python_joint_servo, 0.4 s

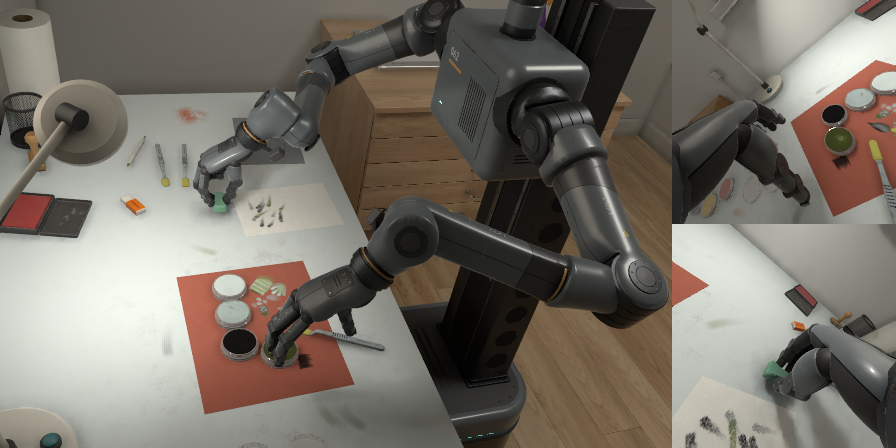R joints 45 37 -59 107 22 -84 74, 591 -50 32, 0 0 -100, 100 -8 0, 15, tips 17 32 124, 25 63 125, 6 62 125, -13 40 65. L joints -8 69 10 124 53 -69 32, 518 418 126, 3 0 -100, -100 -7 -3, 96, tips 17 13 122, 29 -106 123, 6 -107 124, -18 -107 121. Torso joints 567. Camera 743 1030 854, -28 -73 -62, -96 26 12
right.servo_j([0.792, 0.647, -1.026, 1.865, 0.387, -1.467, 1.298])
right.gripper.move(0.015)
right.move_thumb(0.017, 0.032, 0.124)
right.move_index(0.025, 0.063, 0.125)
right.move_middle(0.006, 0.062, 0.125)
right.move_ring(-0.013, 0.040, 0.065)
left.servo_j([-0.135, 1.204, 0.170, 2.158, 0.934, -1.207, 0.555])
left.gripper.move(0.096)
left.move_thumb(0.017, 0.013, 0.122)
left.move_index(0.029, -0.106, 0.123)
left.move_middle(0.006, -0.107, 0.124)
left.move_ring(-0.018, -0.107, 0.121)
torso.move(0.567)

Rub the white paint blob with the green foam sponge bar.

right.servo_j([0.790, 0.648, -1.053, 1.848, 0.373, -1.439, 1.317])
right.gripper.move(0.000)
right.move_thumb(0.017, 0.035, 0.123)
right.move_index(0.025, 0.061, 0.124)
right.move_middle(0.006, 0.060, 0.124)
left.servo_j([-0.134, 1.205, 0.170, 2.158, 0.935, -1.210, 0.555])
left.move_middle(0.006, -0.107, 0.125)
